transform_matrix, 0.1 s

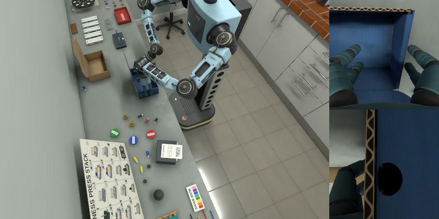R 484 -99 896, 76 1 -65, -1 100 1, 9, tips 18 -14 129, 19 11 127, -19 10 128, -19 -13 128. L 458 87 918, 1 5 -100, 0 100 5, 80, tips 19 48 131, 19 -48 131, -19 -48 131, -19 48 131. Base. Camera 547 745 1883, -14 -43 -89, -94 34 -2
right matrix: -0.653 -0.007 0.757 0.484 0.000 1.000 0.010 -0.099 -0.757 0.007 -0.653 0.896; gripper: 0.009; thumb: 0.018 -0.014 0.129; index: 0.019 0.011 0.127; middle: -0.019 0.010 0.128; ring: -0.019 -0.013 0.128
left matrix: -1.000 -0.004 0.006 0.458 -0.003 0.999 0.051 0.087 -0.006 0.051 -0.999 0.918; gripper: 0.080; thumb: 0.019 0.048 0.131; index: 0.019 -0.048 0.131; middle: -0.019 -0.048 0.131; ring: -0.019 0.048 0.131
base: 0.000 0.000 0.000

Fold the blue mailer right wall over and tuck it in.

right matrix: -0.629 -0.004 0.777 0.485 0.001 1.000 0.006 -0.099 -0.777 0.004 -0.629 0.889; gripper: 0.005; thumb: 0.018 -0.011 0.128; index: 0.019 0.010 0.128; middle: -0.019 0.006 0.127; ring: -0.019 -0.008 0.127
left matrix: -1.000 -0.004 0.005 0.459 -0.003 0.999 0.051 0.087 -0.005 0.051 -0.999 0.918; gripper: 0.079; index: 0.019 -0.047 0.131; middle: -0.019 -0.047 0.131; ring: -0.019 0.049 0.131
